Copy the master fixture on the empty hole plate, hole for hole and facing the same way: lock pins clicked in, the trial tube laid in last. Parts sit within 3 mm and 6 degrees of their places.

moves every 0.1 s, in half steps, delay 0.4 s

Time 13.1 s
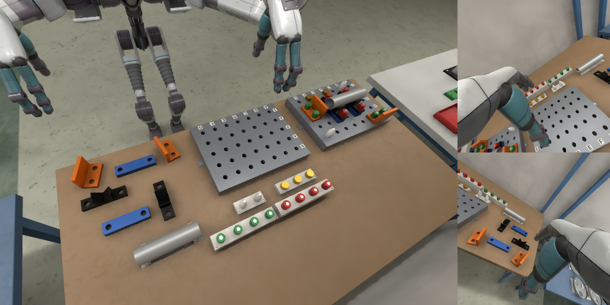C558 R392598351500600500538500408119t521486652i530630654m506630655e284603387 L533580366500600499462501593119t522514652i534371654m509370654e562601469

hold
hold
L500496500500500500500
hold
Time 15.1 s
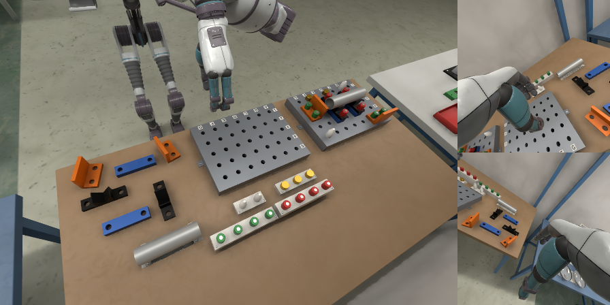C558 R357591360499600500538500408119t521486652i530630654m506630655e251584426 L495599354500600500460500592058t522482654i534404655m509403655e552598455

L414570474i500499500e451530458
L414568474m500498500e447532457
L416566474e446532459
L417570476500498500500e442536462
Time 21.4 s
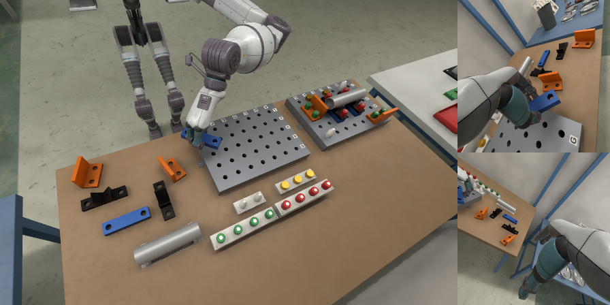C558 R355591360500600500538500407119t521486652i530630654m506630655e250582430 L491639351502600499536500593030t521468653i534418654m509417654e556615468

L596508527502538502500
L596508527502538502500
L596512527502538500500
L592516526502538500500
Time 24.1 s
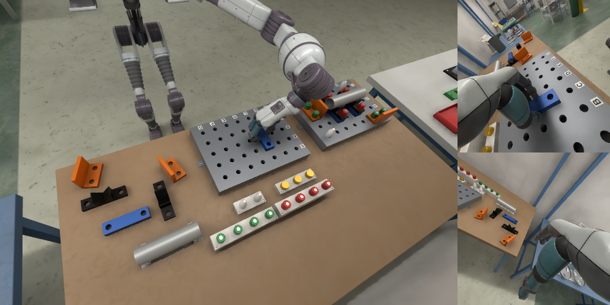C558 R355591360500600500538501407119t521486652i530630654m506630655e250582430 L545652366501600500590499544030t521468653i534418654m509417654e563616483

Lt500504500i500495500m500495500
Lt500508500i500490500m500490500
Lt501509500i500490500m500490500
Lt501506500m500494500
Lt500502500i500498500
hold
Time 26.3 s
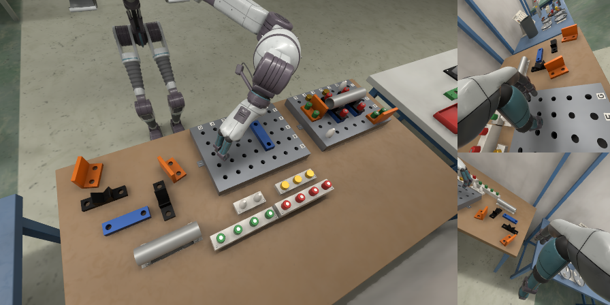C558 R355591360499600500538501407119t521486652i530630654m506630655e250582429 L511639341500600501558499582054t521479653i534405655m509405654e557612467

R500500500500500500500 L407500433498462498500e443490431
L407498433498462498500e434486425
L409500432498462498500e426488425
L407504433498462498500e417492424
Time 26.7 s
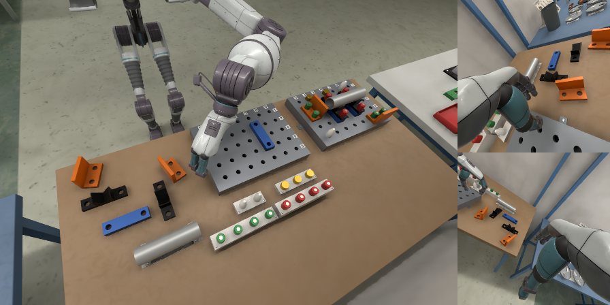C558 R355591360499600501538501407119t521486652i530630654m506630655e250582429 L492638327500600500533500594054t521479653i534405655m509405654e548612453

L409512432498462498500e409494426
L409522434498462498500e402498428
L412532436498462498500e397500435
L412542438498462498500e390502439
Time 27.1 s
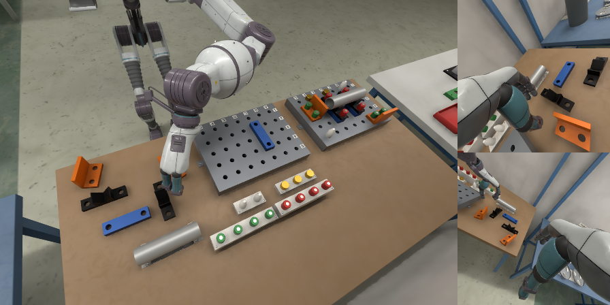C558 R355591360499600501538501407119t521486652i530630654m506630655e250582429 L473638312499600500506500600054t521479653i534405655m509405654e534609437

L417544441497466497500
L424546445499470496500
L439546456500474498500
L454544469498480498500e426500474
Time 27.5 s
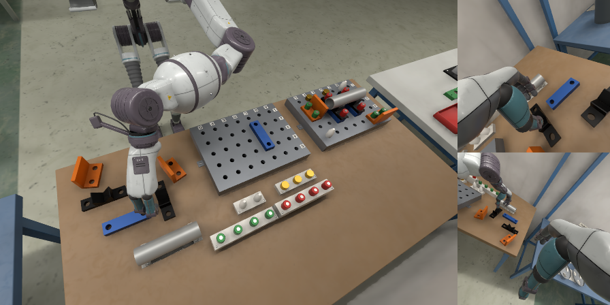C558 R355591360499600501538501407119t521486652i530630654m506630655e250582429 L455643298499600500479500598054t521479653i534405655m509405654e514608422

R500500500 L473538481498488498500e460492486
L490528492498494498500e484490493
L500516498e500494498
L502508500
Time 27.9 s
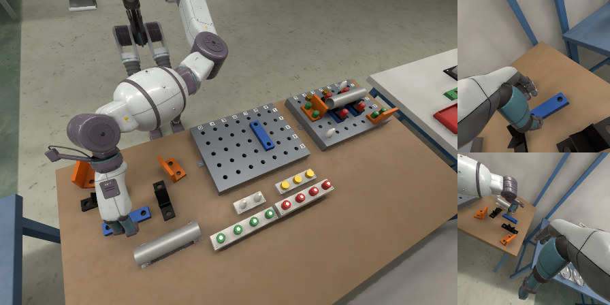C558 R355591360499600501538501407119t521486652i530630654m506630655e250582429 L440651288499600500459500591054t521479653i534405655m509405654e491609412

hold
L500500500
hold
L498504502
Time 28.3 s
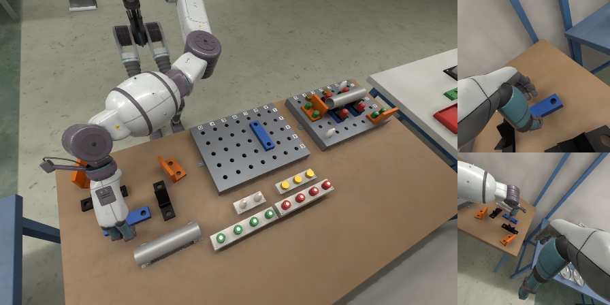C558 R355591360499600501538501407119t521486652i530630654m506630655e250582430 L438657286500600499456501590054t521479653i534405655m509405654e485607410

L499510504500502500500e506496501
L499518504500504500500e508494500
L500522502e506494501
L498524500e500498498
L498516500
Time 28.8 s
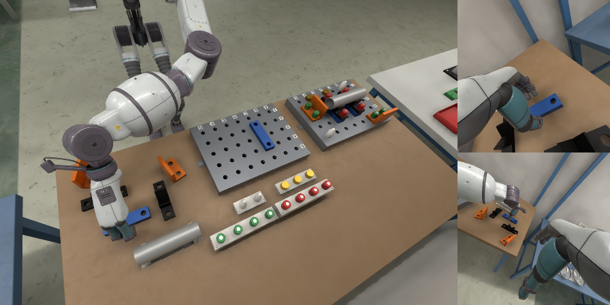C558 R355591360499600500538501407119t521486652i530630654m506630655e250582429 L438657286500600499456501590054t521479653i534405655m509405654e486607410

L498508500
hold
hold
hold
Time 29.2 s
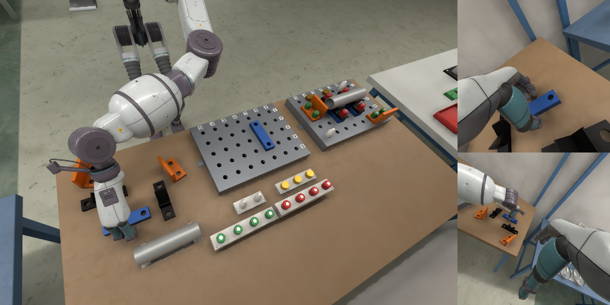C558 R355591360499600501538501407119t521486652i530630654m506630655e250582430 L438661287500600499457501590054t521479653i534405655m509405654e487606410

Lt500496500i500504500m500503500
Lt500495500i500505500m500504500
Lt500495500i500505500m500504500
Lt500496500i500505500m500504500
Li500505500m500504500
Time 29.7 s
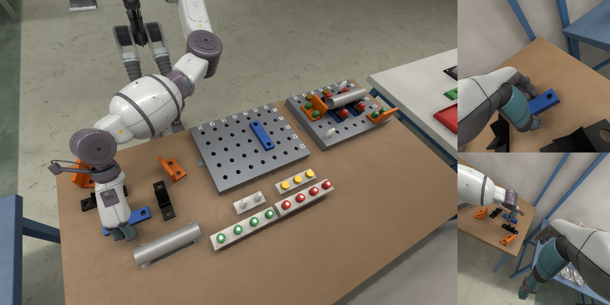C558 R355591360499600500538501407119t521486652i530630654m506630655e250582430 L438662287500600499457501590054t521479653i534405655m509405654e487607410

Lt500497500i500505500m500504500
Lt500497500i500505500m500504500
Lt500497500i500505500m500504500
Lt500497501i500500499m500504501
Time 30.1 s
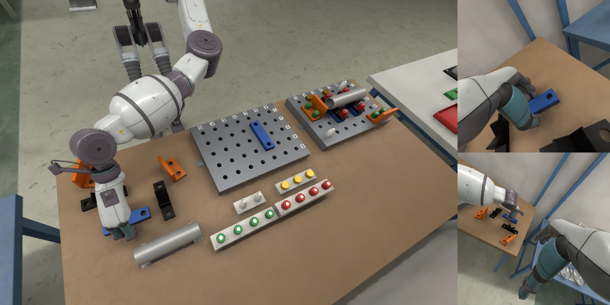C558 R355591360499600501538501407119t521486652i530630654m506630655e250582430 L438662287500600499457501590043t521474653i534411655m509409654e487607410

L500500500t500501500m500504500
Li500499500m500505500
Lt500493499i499504500m500503499
Lt502480495i499510498m500507497
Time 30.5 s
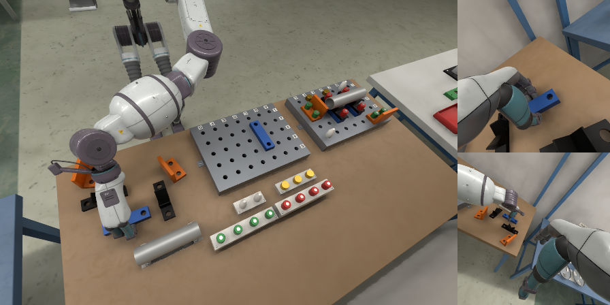C558 R355591360499600501538501407119t521486652i530630654m506630655e250582430 L438662287500600499457501590035t521471653i534416655m509415654e487607410

Lt503469491i498514496m499511495
L500494500t503468490i498514496m499513494
L500486500i498515496m499514495e501482496
L505468503500502500500e515472501
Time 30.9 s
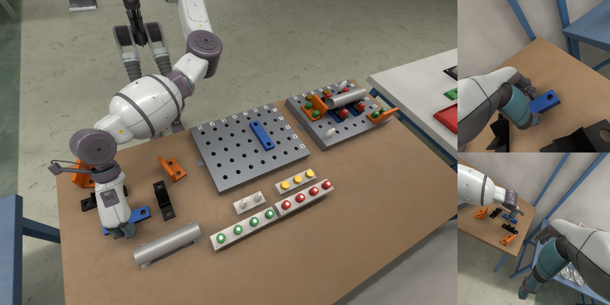C558 R355591360499600501538501407119t521486652i530630654m506630655e250582430 L438662287500600499457501590034t521472653i534416654m509418655e487607410

L514448509500508500500e530470504
L527432521500514500500m500514494e554470512
L540426532500520500500e575470522
L552434541500526500500e591476533
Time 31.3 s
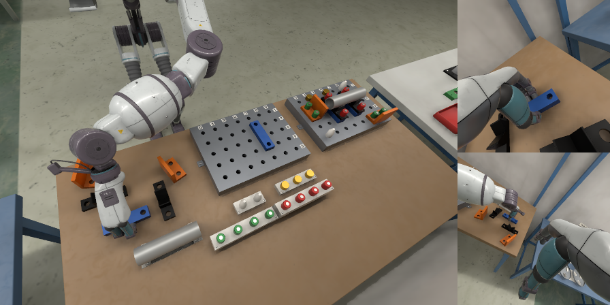C558 R355591360499600501538501407119t521486652i530630654m506630655e250582430 L438661287500600499457501590030t522468653i533418654m509418654e487606410

L564450549502532500500e603486546
L574466555502538502500e609496555
L577472558502540502500e606498560
L577478560502540502500e599500564
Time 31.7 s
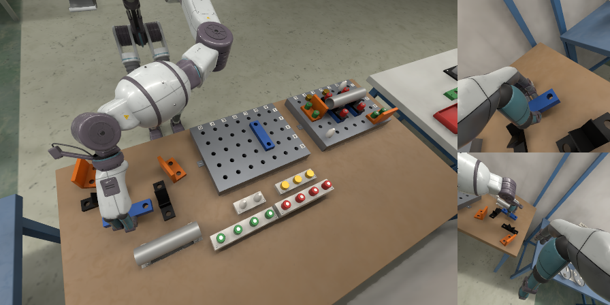C558 R355591360500600501538501407119t521486652i530630654m506630655e250582430 L442649291501600499466502594030t522468653i533418654m509418654e498600413

L575478559502538502500e588502564
L575480559502538502500e582502565
L575486561502540502500e577504567
L577492558502540502500e568506565
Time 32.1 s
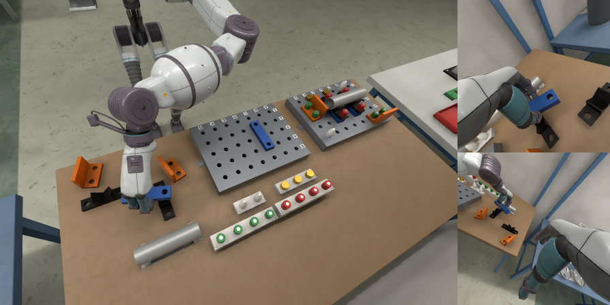C558 R355591360500600501538501407119t521486652i530630654m506630655e250582430 L457641302501600498490502600030t522468653i533418654m509418654e519598423

L577496558502538502500e562510566
L575504561502538502500e555514563
L575504559502540500500e549514563
L575506559502540500500e545514562
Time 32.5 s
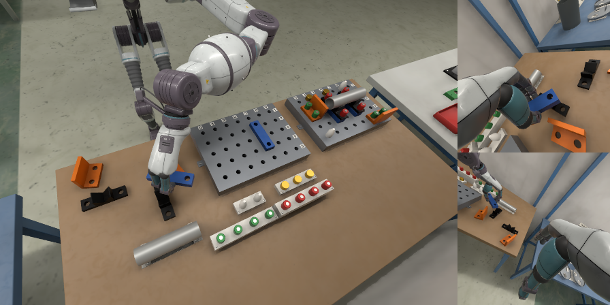C558 R355591360500600501538501407119t521486652i530630654m506630655e250582430 L472638315501600499518501598030t522468653i533418654m509418654e537598437

L575506561502540502500e539514557
L575510561502540502500e535514554
L577508558502540502500
L575512559502538502500
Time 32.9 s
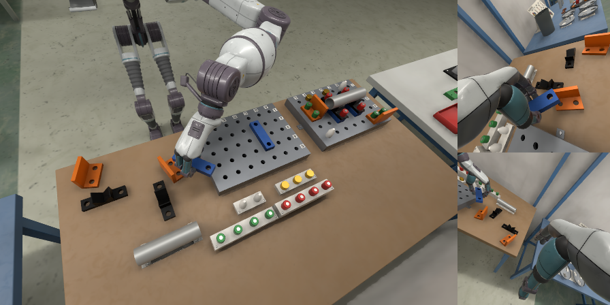C558 R355591360500600500538501407119t521486652i530630654m506630655e250582430 L487638327501600498545501589030t522468653i533418654m509418654e549601451

L575514559502538500500
L570520556504536499500
L565522551504534499500e514504527
L552528541502528502500
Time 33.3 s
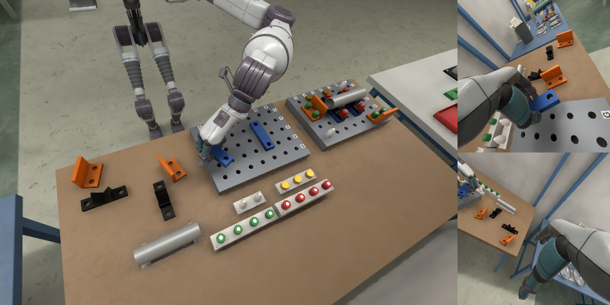C558 R355591360500600500538501407119t521486652i530630654m506630655e250582430 L503640340501600498568501573030t522468653i533418654m509418654e556604463

L540530532502520502500
L523530519502514500500
L510524508
L502514502
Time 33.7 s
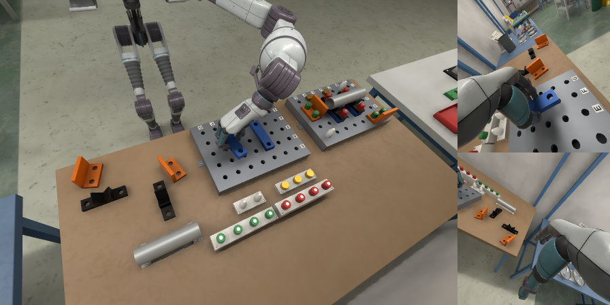C558 R355591360499600500538501407119t521486652i530630654m506630655e250582430 L517643351501600498585500553030t522468653i533418654m509418654e560606471

hold
hold
hold
L498502498502500502500
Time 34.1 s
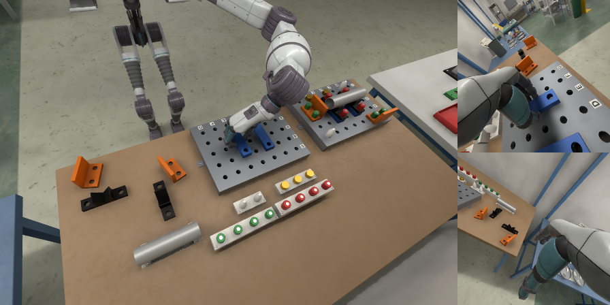C558 R355591360499600500538501407119t521486652i530630654m506630655e250582429 L523649356500600499590500544030t522468653i533418654m509418654e561609474

L498508498505502503500
L500510498
L502508500
L500504500
hold
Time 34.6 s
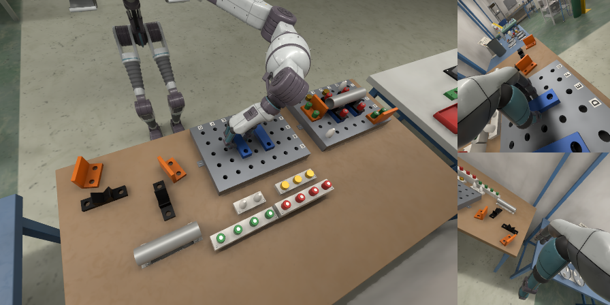C558 R355591360499600500538501407119t521486652i530630654m506630655e250582429 L523650356500600499590500544030t522468653i533418654m509418654e561609473

hold
L500500500
hold
hold
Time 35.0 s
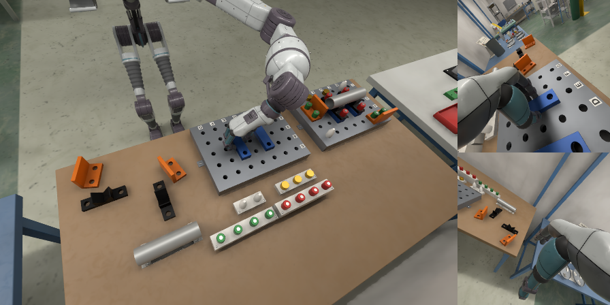C558 R355591360499600501538501407119t521486652i530630654m506630655e250582429 L523652356499600501590500543030t522468653i533418654m509418654e560610472

L500502500t501485496i499508498m499507497
Lt500501500i500501500m500501500
Li500499500m500499500
hold
Lt500499500i500499500m500499500
Lt500500499i500499500m500499500
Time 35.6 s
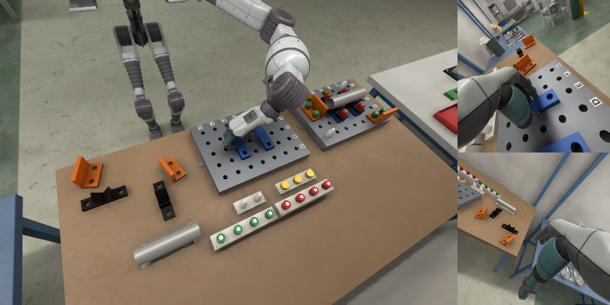C558 R355591360499600501538501407119t521486652i530630654m506630655e250582429 L522652356499600501590500543030t522468653i533418654m509418654e560610472

Lt500504500i500495500m500495500
Lt500508500i500490500m500490500
Lt500510500i500489500m500489500
Lt500510500i500489500m500489500
Lt500509500i500491500m500491500
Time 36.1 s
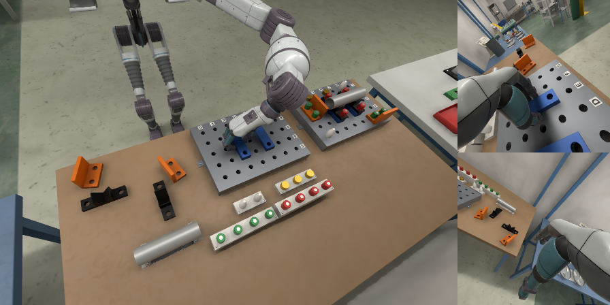C558 R355591360499600501538501407119t521486652i530630654m506630655e250582429 L522652356499600501590500543035t522471653i533415655m509415654e560610472

hold
hold
hold
hold
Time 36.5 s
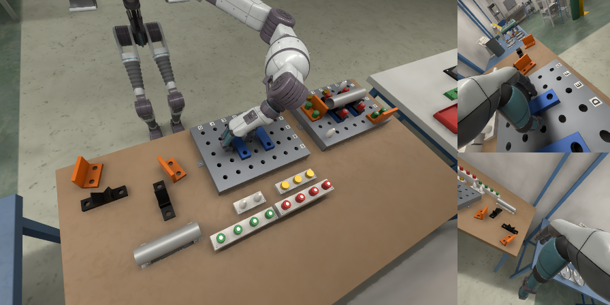C558 R355591360499600501538501407119t521486652i530630654m506630655e250582429 L522653356499600501590500543060t521482653i533402655m509402654e560610472

hold
L500494500
L498482500
L491466496
L477448489e496476484
L454446478e489474472
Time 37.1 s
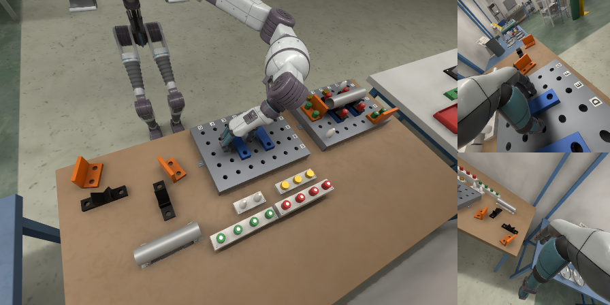C558 R355591360499600501538501407119t521486652i530630654m506630655e250582429 L522652356499600501590500543068t521486653i533398655m509398654e560610472

L431458466e481480459
L413476458500500500500e472492449
L405484454e467494446
L402490455498500500500e462498441
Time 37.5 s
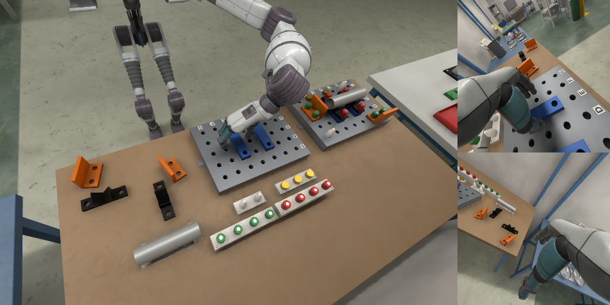C558 R355591360499600500538501407119t521486652i530630654m506630655e250582429 L519644354499600501590500543068t521486653i533398655m509398654e560608470

L402492455e458500440
L400496455e456498440
L399498453e451496439
L401498453498500498500e450494442
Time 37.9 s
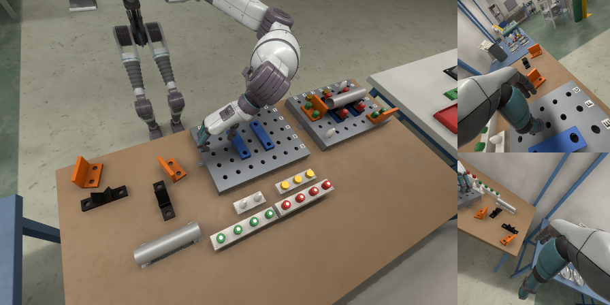C558 R355591360499600501538501407119t521486652i530630654m506630655e250582429 L501639345499600501590500543068t521486653i533398655m509398654e554605460

L401498453e446496441
L402500455e441496439
L400500455e438496442
L399502453e434496445
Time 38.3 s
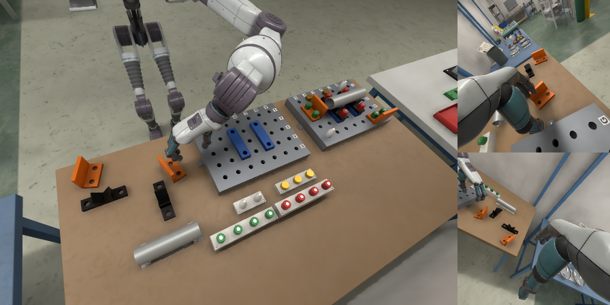C558 R355591360499600501538501407119t521486652i530630654m506630655e250582429 L480638335499600501590500543068t521486653i533398655m509398654e545604447

L400506455e430498444
L402510455e429498448
L402516455e425500451
L402520455e420502453
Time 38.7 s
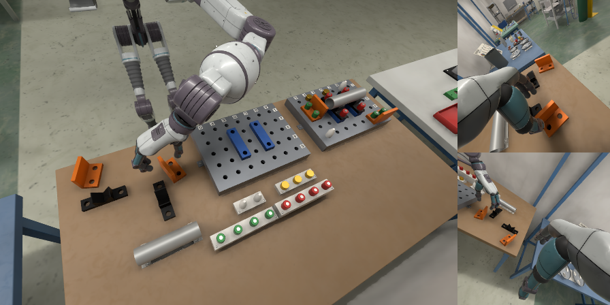C558 R355591360499600501538501407119t521486652i530630654m506630655e250582429 L460638325500600501590500543068t521486653i533398655m509398654e532603434

L404526456e416504455
L409530459498500498500e417506461
L417534461e424508470
L433534468e435510478
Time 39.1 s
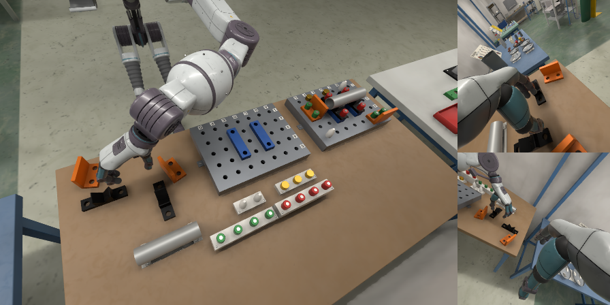C558 R355591360499600501538501407119t521486652i530630654m506630655e250582429 L439641316500600501590500543068t521486653i533398655m509398654e517602423

L452536478e451512484
L472532486
L488524494
L498516498
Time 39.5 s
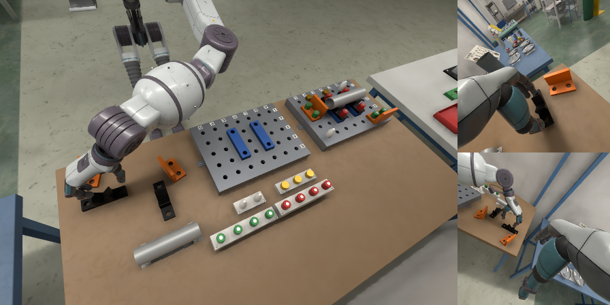C558 R355591360499600501538501407119t521486652i530630654m506630655e250582429 L421647307501600500590499543068t521486653i533398655m509398654e499603414

L500508500498500500500
L502502500
hold
hold
